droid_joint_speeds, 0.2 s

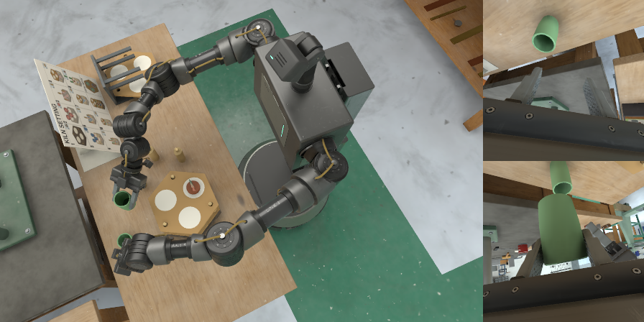R joints 77 7 -61 71 -57 -29 85, 719 63 256, 55 53 -64, -69 72 -1, 56. L joints 97 19 -108 46 -53 18 90, 786 227 207, 40 -29 -87, 58 82 -1, 65. Torso joints 750. Base. Camera 420 487 1495, -11 -31 -94, -93 37 -2

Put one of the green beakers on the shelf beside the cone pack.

[-0.06, 0.18, -0.03, 0.93, -0.33, -0.01, 0.47, 0.58, -0.02, -0.07, -0.06, -0.20, 0.05, 0.12, -0.08, 0.40, -0.003, 0.000, 0.000, 0.00]
